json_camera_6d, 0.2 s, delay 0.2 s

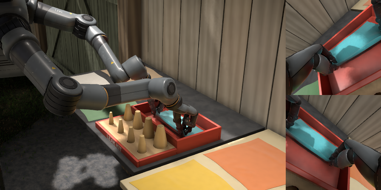R 148 129 1403, 0 91 40, 87 -20 46, 0, tips 16 38 125, 24 51 125, 6 51 124, -14 43 56. L 52 63 1558, -7 92 38, -85 14 -50, 0, tips 17 -41 122, 24 -56 125, 6 -54 125, -14 -43 56. Base. Camera 722, 0 -92 -40
{"right": {"position": [0.148, 0.129, 1.403], "rotation": [-0.501, -0.352, 0.791, 0.866, -0.198, 0.460], "gripper": 0.000, "thumb": [0.016, 0.038, 0.125], "index": [0.024, 0.051, 0.125], "middle": [0.006, 0.051, 0.124], "ring": [-0.014, 0.043, 0.056]}, "left": {"position": [0.052, 0.063, 1.558], "rotation": [0.515, 0.360, -0.778, -0.854, 0.141, -0.501], "gripper": 0.000, "thumb": [0.017, -0.041, 0.122], "index": [0.024, -0.056, 0.125], "middle": [0.006, -0.054, 0.125], "ring": [-0.014, -0.043, 0.056]}, "base": [0.000, 0.000, 0.000]}

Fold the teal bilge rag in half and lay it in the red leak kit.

{"right": {"position": [0.146, 0.130, 1.402], "rotation": [-0.501, -0.351, 0.791, 0.866, -0.197, 0.460], "gripper": 0.000, "thumb": [0.019, 0.061, 0.116], "index": [0.023, 0.039, 0.121], "middle": [0.006, 0.042, 0.120], "ring": [-0.013, 0.043, 0.056]}, "left": {"position": [0.051, 0.064, 1.558], "rotation": [0.515, 0.360, -0.778, -0.854, 0.141, -0.501], "gripper": 0.000, "thumb": [0.019, -0.056, 0.116], "index": [0.023, -0.047, 0.121], "middle": [0.006, -0.044, 0.121], "ring": [-0.014, -0.043, 0.056]}, "base": [0.000, 0.000, 0.000]}
